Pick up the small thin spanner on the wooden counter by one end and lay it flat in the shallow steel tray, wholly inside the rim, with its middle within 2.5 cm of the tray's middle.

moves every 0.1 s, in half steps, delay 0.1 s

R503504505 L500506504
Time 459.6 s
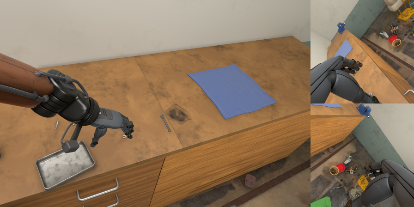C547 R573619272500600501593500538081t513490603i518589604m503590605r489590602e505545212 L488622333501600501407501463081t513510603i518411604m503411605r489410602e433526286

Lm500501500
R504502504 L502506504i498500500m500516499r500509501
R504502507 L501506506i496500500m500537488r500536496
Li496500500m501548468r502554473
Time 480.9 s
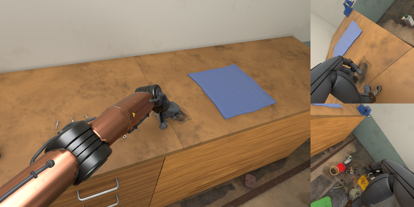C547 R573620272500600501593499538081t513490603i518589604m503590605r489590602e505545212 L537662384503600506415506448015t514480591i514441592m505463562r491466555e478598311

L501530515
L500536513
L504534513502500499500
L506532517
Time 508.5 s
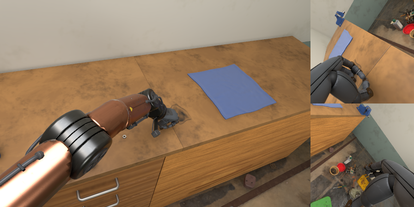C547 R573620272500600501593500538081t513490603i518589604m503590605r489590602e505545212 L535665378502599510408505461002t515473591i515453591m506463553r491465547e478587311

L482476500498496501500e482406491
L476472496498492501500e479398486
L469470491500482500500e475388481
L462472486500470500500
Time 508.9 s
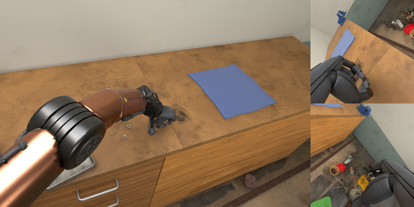C547 R573620272500600501593500538081t513490603i518589604m503590605r489590602e505545212 L529658375501600510410505457002t515473591i515453591m506463553r491465547e474574310

L456474484500464500500
L455482486498464501500
L457492486498468501500
L461498484499472503500
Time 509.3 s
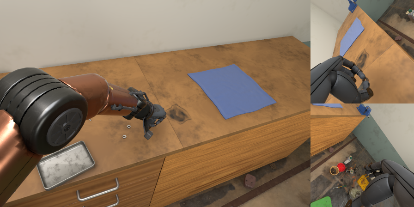C547 R573620272500600501593500538081t513490603i518589604m503590605r489590602e505545212 L519653370499599510424506435002t515473591i515453591m506463553r491465547e464560310

L460494486499474503500
L457496486498470501500
L452500479498466501500
L449504478498464501500
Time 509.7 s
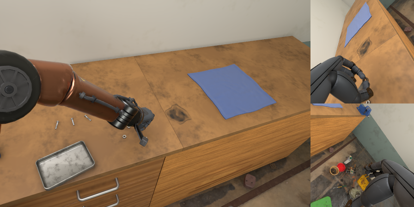C547 R573620272500600501593500538081t513490603i518589604m503590605r489590602e505545212 L508652365496600509440505420002t515473591i515453591m506463553r491465547e450555313

L447506479498464501500
L447506479498464501500
L448504477500464500500
L446504477501464502500
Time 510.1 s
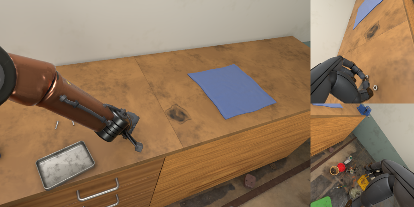C547 R573620272500600501593500538081t513490603i518589604m503590605r489590602e505545212 L496652359494600507464505407002t515473591i515453591m506463553r491465547e445551312

L447504479499464503500
L447504479498464501500
L446504477498464501500
L448504477498464501500
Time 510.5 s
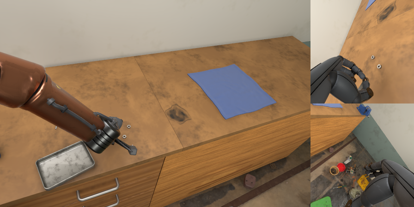C547 R573620272500600501593500538081t513490603i518589604m503590605r489590602e505545212 L484652353492600506491505401002t515473591i515453591m506463553r491465547e443548310

L448504477500464500500
L446506477501464502500
L447504479499464503500
L449504478498464501500
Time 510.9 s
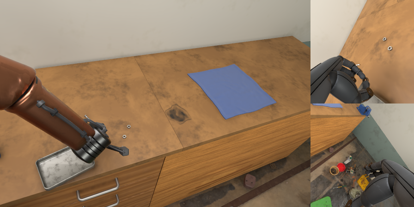C547 R573620272500600501593500538081t513490603i518589604m503590605r489590602e505545212 L472653347491600504518505402002t515473591i515453591m506463553r491465547e441545308

L449504478500466500500
L453504481500468500500
L458504483498472501500
L464504486498476501500t501485491i503513492m500499500r500499500
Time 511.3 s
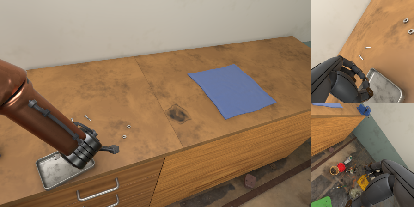C547 R573620272500600501593499538081t513490603i518589604m503590605r489590602e505545212 L460653341491600501542505409002t515473591i515453591m506463553r491465547e440544307

L476504492498482501500
L489504496
L500504500501498502500
hold
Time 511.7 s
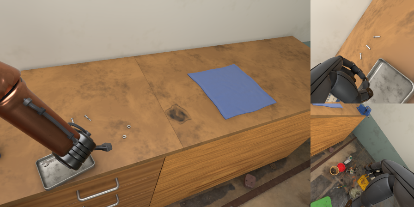C547 R573620272500600501593499538081t513490603i518589604m503590605r489590602e505545212 L456653339491600500551505414003t515473591i515453592m506462553r491464547e439543307

hold
L506518513
L508536521
L509546518
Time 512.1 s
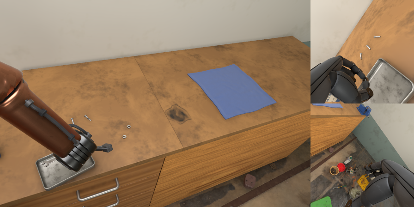C547 R573620272500600501593499538081t513490603i518589604m503590605r489590602e505545212 L456655340490600500551505414003t515473591i515453592m506462553r491464547e440546309

L511548513
L509544509
L508540507500498500500
L505536506
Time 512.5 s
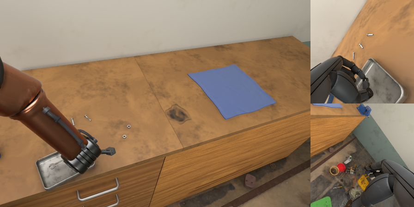C547 R573620272500600501593499538081t513490603i518589604m503590605r489590602e505545212 L458664342490600500551505414003t515473591i515453592m506462553r491464547e444554314

L504532504
L504524503
L502518504
hold
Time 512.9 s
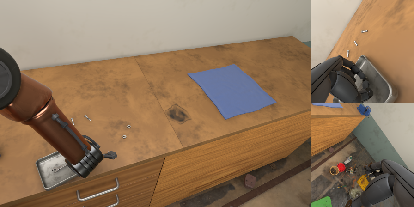C547 R573620272500600501593499538081t513490603i518589604m503590605r489590602e505545212 L458670342490600500552505415003t515473591i515453592m506462553r491464547e445558316

L502506504
hold
hold
L502506504t500492496i501507497
L502508504t499500500i500501500
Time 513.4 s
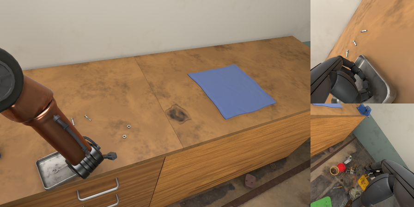C547 R573620272500600501593499538081t513490603i518589604m503590605r489590602e505545212 L458670342490600500552505415003t515473591i515453592m506462553r491464547e446558316

Lt500502500i500498500
Lt501505500i500496499
Lt500510500i499488499m500501502r500501502
Lt500508500m500501505r500502505
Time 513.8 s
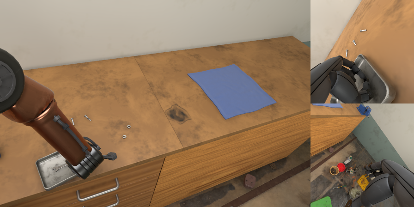C547 R573620272500600501593499538081t513490603i518589604m503590605r489590602e505545212 L458671342490600500552505415009t515477591i515449591m506462553r491464547e446559316

L502492504t499504500m500502506r500502506
L502478504t499500500m500501506r500501505
L504466503m499500505r500501504
L503456501t500499500
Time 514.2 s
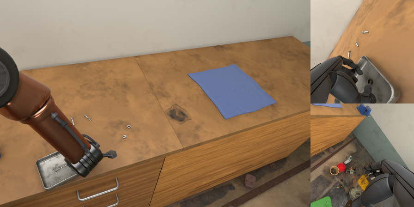C547 R573620272500600501593499538081t513490603i518589604m503590605r489590602e505545212 L458666342490600500552505415016t514481591i514441591m506464560r491466554e444555314

L499448494
L496442484
L494446474
L492456470
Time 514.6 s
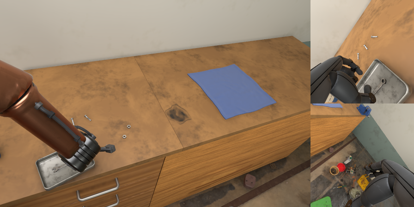C547 R573620272500600501593500538081t513490603i518589604m503590605r489590602e505545212 L457653338490600501552505415016t514480591i514441591m505464562r491467555e440544307

L493466472
L493474477
L496488488
L502498499
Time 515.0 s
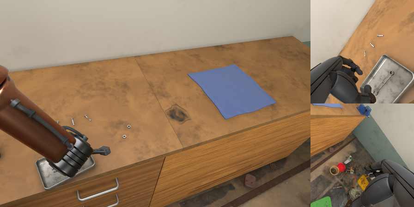C547 R573620272500600501593499538081t513490603i518589604m503590605r489590602e505545212 L455647333490600501552506415016t514480591i514441591m505464562r491467555e438538302

hold
hold
L502504504
hold
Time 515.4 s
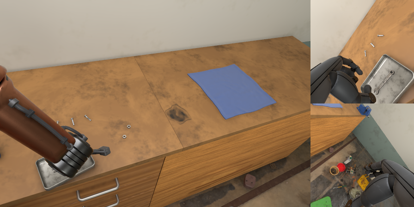C547 R573620272500600501593499538081t513490603i518589604m503590605r489590602e505545212 L455647333490600500552505415016t514480591i514441591m505464562r491467555e438538302

hold
hold
hold
hold
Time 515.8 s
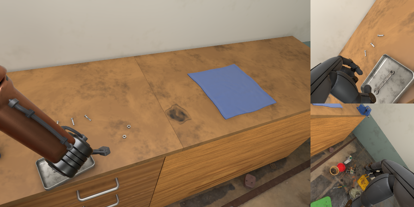C547 R573620272500600501593499538081t513490603i518589604m503590605r489590602e505545212 L455647333490600500552505415016t514480591i514441591m505464562r491467555e438538302

hold
hold
hold
hold
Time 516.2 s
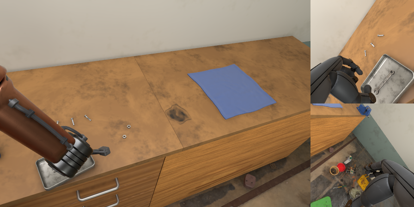C547 R573620272500600501593499538081t513490603i518589604m503590605r489590602e505545212 L455647333490600500552505415016t514480591i514441591m505464562r491467555e438538302

done
